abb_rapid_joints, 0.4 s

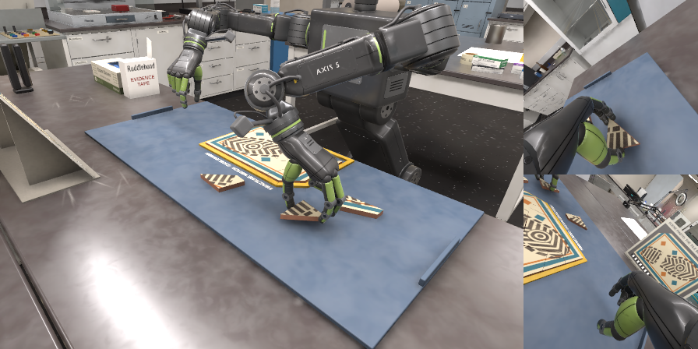R joints 97 64 -92 115 79 -59 27, 483 -215 83, 1 0 -100, 88 48 1, 30, tips 15 15 125, 15 78 125, 6 44 74, -10 40 66, -22 39 60. L joints 107 27 -125 68 93 -102 144, 549 321 35, -1 2 -100, 35 -94 -2, 49, tips 15 -11 124, 24 -77 125, 6 -75 126, -10 -40 60, -21 -39 54. Torso joints 403. Base. Camera 951 663 399, -56 -66 -49, -77 63 2
T_ROB_R: MoveAbsJ [97.5,63.9,-91.7,115.2,79.1,-58.7,26.7], vmax, fine, tool0;
T_ROB_R: g_MoveTo 30.4;
T_ROB_R: Set_thumb [15.4,15.4,124.6];
T_ROB_R: Set_index [15.3,77.7,125.4];
T_ROB_R: Set_middle [6.4,43.9,74.3];
T_ROB_R: Set_ring [-9.9,40.2,65.9];
T_ROB_R: Set_little [-21.6,39.2,59.6];
T_ROB_L: MoveAbsJ [106.9,26.8,-125.4,67.6,92.8,-102.3,143.5], vmax, fine, tool0;
T_ROB_L: g_MoveTo 49.5;
T_ROB_L: Set_thumb [14.8,-11.4,124.2];
T_ROB_L: Set_index [24.0,-76.5,125.4];
T_ROB_L: Set_middle [6.2,-75.2,125.5];
T_ROB_L: Set_ring [-9.7,-39.7,59.8];
T_ROB_L: Set_little [-21.0,-39.1,54.4];
Set_torso [402.9];
Set_base [0.0,0.0,0.0];

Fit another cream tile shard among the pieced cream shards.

T_ROB_R: MoveAbsJ [97.5,63.9,-91.7,115.3,79.1,-58.7,26.7], vmax, fine, tool0;
T_ROB_R: g_MoveTo 30.1;
T_ROB_R: Set_thumb [15.3,15.6,124.6];
T_ROB_R: Set_index [15.1,77.0,125.5];
T_ROB_R: Set_middle [6.4,43.9,74.5];
T_ROB_R: Set_ring [-9.9,40.2,65.4];
T_ROB_R: Set_little [-21.4,39.2,59.7];
T_ROB_L: MoveAbsJ [113.2,29.5,-124.1,81.8,90.8,-104.5,144.0], vmax, fine, tool0;
T_ROB_L: g_MoveTo 35.0;
T_ROB_L: Set_thumb [14.9,-20.1,123.5];
T_ROB_L: Set_index [23.2,-71.8,124.8];
T_ROB_L: Set_middle [6.4,-70.7,124.6];
T_ROB_L: Set_ring [-9.8,-39.9,58.5];
T_ROB_L: Set_little [-21.1,-40.1,52.8];
Set_base [0.1,0.0,0.0];
